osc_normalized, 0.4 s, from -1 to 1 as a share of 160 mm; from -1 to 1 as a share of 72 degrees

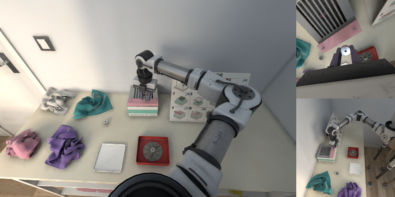R 748 36 177, -1 0 -100, -29 -96 0, 27. Base. Head 2 46. Camera 251 3 682, 70 3 -72, 4 -100 0

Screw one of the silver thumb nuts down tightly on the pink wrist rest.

[0.154, -0.268, 0.059, 0.003, -0.005, 0.016, 0.69, 0.000, 0.000, 0.000, 0.000, 0.000]
